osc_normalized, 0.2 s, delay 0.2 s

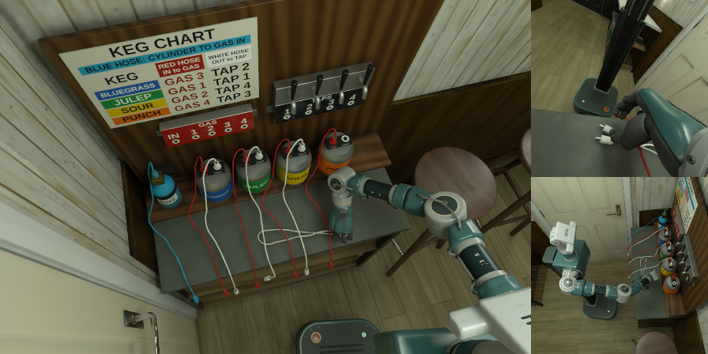R 452 40 827, -4 -19 -98, -99 16 1, 27, tips 15 26 124, 23 67 126, 6 67 125, -10 40 66, -21 39 60. Base. Camera 100 344 2057, 42 -2 -91, -5 -100 0

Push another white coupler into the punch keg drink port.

[-0.001, -0.001, -0.008, -0.002, -0.002, -0.001, 0.44, 0.000, 0.000, 0.000, 0.000, 0.000, 0.000, 0.000, 0.000, 0.000, 0.000, 0.000, 0.000, 0.000, 0.000, 0.000, 0.000, 0.000, 0.000]
